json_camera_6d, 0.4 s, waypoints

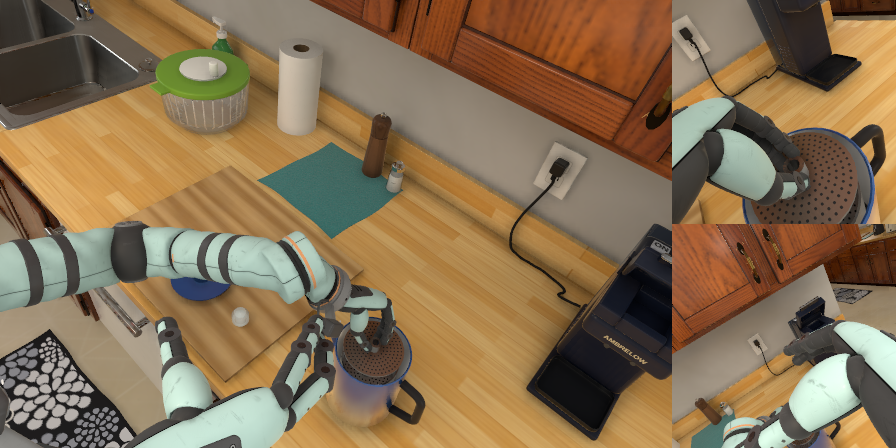R -62 72 330, -10 -47 88, 99 5 14, 81, tips 13 -10 103, 18 89 104, 3 90 105. L 58 175 733, 15 87 48, -83 37 -42, 12, tips 12 -27 105, 17 -52 105, 3 -50 105. Base. Camera 813, 11 -70 -71
{"right": {"position": [-0.062, 0.072, 0.330], "rotation": [0.114, -0.883, -0.455, 0.988, 0.053, 0.144], "gripper": 0.081, "thumb": [0.013, -0.010, 0.103], "index": [0.018, 0.089, 0.104], "middle": [0.003, 0.090, 0.105]}, "left": {"position": [0.058, 0.175, 0.733], "rotation": [0.539, 0.334, -0.773, -0.829, 0.369, -0.419], "gripper": 0.012, "thumb": [0.012, -0.027, 0.105], "index": [0.017, -0.052, 0.105], "middle": [0.003, -0.050, 0.105]}, "base": [0.000, 0.000, 0.000]}

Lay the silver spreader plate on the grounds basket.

{"right": {"position": [-0.062, 0.072, 0.330], "rotation": [0.113, -0.883, -0.455, 0.988, 0.053, 0.144], "gripper": 0.081, "thumb": [0.013, -0.010, 0.103], "index": [0.018, 0.089, 0.104], "middle": [0.003, 0.090, 0.105]}, "left": {"position": [0.057, 0.185, 0.743], "rotation": [0.539, 0.334, -0.773, -0.830, 0.368, -0.419], "gripper": 0.000, "thumb": [0.013, -0.032, 0.103], "index": [0.018, -0.049, 0.105], "middle": [0.003, -0.049, 0.105]}, "base": [0.000, 0.000, 0.000]}
